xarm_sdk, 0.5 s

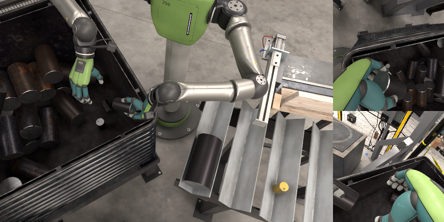R 595 -133 677, -1 17 -99, 100 -1 -1, 75, tips 15 2 124, 21 92 125, 4 92 126, -13 93 122, -28 94 107. L 577 -22 615, -1 -95 -31, -24 -30 92, 42, tips 14 -23 124, 21 -80 126, 4 -80 126, -12 -71 121, -27 -87 110. Camera 936 250 1492, -41 -12 -90, -38 92 5
right.set_servo_cartesian([594.6, -132.9, 676.8, -179.5, -9.8, 89.3])
right.set_gripper_position(665)
right.move_thumb(15.1, 1.8, 124.3)
right.move_index(20.9, 91.8, 125.4)
right.move_middle(3.7, 92.0, 125.5)
right.move_ring(-12.7, 92.8, 121.5)
right.move_little(-27.8, 93.9, 107.5)
left.set_servo_cartesian([576.6, -22.2, 615.2, 108.7, -13.0, -5.2])
left.set_gripper_position(375)
left.move_thumb(14.2, -22.9, 123.6)
left.move_index(21.4, -80.5, 125.6)
left.move_middle(3.7, -80.1, 125.8)
left.move_ring(-12.4, -71.2, 121.2)
left.move_little(-27.2, -87.0, 109.8)

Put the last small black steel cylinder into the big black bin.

right.set_servo_cartesian([594.5, -133.0, 677.2, -179.4, -9.7, 89.6])
right.set_gripper_position(669)
right.move_thumb(15.3, 1.4, 125.0)
right.move_index(20.9, 91.9, 125.4)
right.move_middle(3.8, 92.2, 125.5)
right.move_ring(-12.6, 92.5, 121.4)
right.move_little(-27.7, 93.9, 108.1)
left.set_servo_cartesian([588.4, -104.0, 619.3, 101.8, -14.6, -3.4])
left.set_gripper_position(244)
left.move_thumb(17.3, -47.6, 116.2)
left.move_index(20.2, -58.1, 121.4)
left.move_middle(5.2, -64.0, 121.8)
left.move_ring(-12.5, -71.1, 121.2)
left.move_little(-27.5, -88.8, 109.0)
